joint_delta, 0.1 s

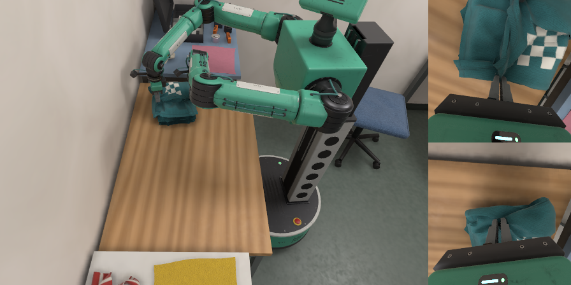R joints 92 32 -106 84 -89 76 44, 664 -183 85, 1 -3 -100, 15 -99 3, 7. L joints 93 -12 -108 81 86 -73 104, 503 -206 81, 16 0 -99, 15 -99 2, 4. Torso joints 627. Base. Camera 537 876 999, -10 -64 -76, -99 9 5

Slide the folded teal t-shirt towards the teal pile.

R514518503507512507486499 L519479505477526488490496 T498 B500500500
